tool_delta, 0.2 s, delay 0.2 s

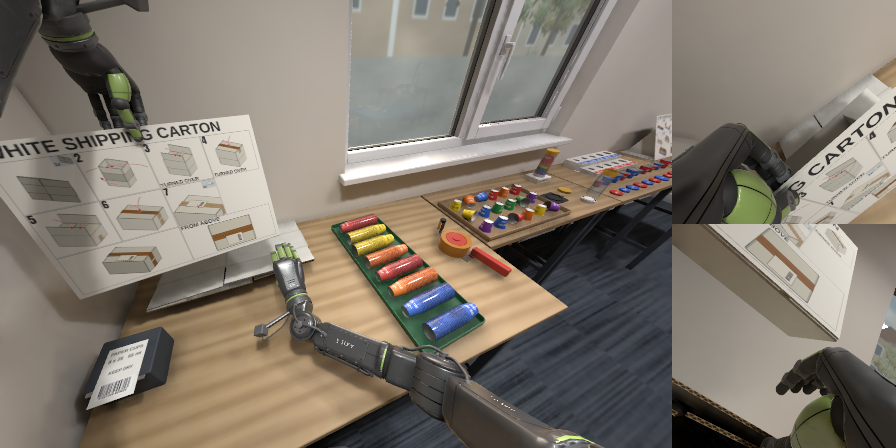R -178 513 469, -39 42 82, -16 -91 39, 51, tips 12 16 126, 21 76 127, 4 88 125, -12 94 121, -28 95 107. L -374 126 441, 11 96 -26, 37 -28 -89, 0, tips 15 -38 123, 20 -50 125, 4 -50 125, -13 -47 121, -27 -48 109. Base. Head -5 38. Camera 619, 0 61 79, 100 0 0

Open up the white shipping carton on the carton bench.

R496504510496500500508t504489498i500507499m500494501r500488500l500492502 L501497500500500500500t503468483i498525485m500503498r501505498l499499501 B500500500 E500500
